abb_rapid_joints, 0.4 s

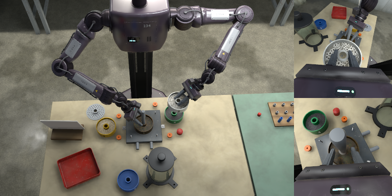R joints 37 43 -72 106 -41 -22 -130, 400 -7 88, 17 55 -82, 95 -30 0, 50. L joints 71 94 -99 129 -28 16 -129, 375 193 243, 27 -72 -64, -94 -34 0, 31. Torso joints 810. Base. Camera 1251 -10 1643, -54 2 -84, 4 100 0
T_ROB_R: MoveAbsJ [36.8,43.0,-72.4,105.7,-41.5,-22.5,-130.1], vmax, fine, tool0;
T_ROB_R: g_MoveTo 50.1;
T_ROB_L: MoveAbsJ [71.4,94.1,-99.2,129.0,-28.1,16.1,-128.6], vmax, fine, tool0;
T_ROB_L: g_MoveTo 31.0;
Set_torso [809.5];
Set_base [0.0,0.0,0.0];

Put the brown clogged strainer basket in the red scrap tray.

T_ROB_R: MoveAbsJ [35.8,38.7,-74.5,99.4,-37.8,-22.1,-134.1], vmax, fine, tool0;
T_ROB_L: MoveAbsJ [70.7,95.9,-99.2,127.8,-28.2,18.3,-130.4], vmax, fine, tool0;
T_ROB_L: g_MoveTo 0.3;
Set_base [-0.1,0.1,0.0];
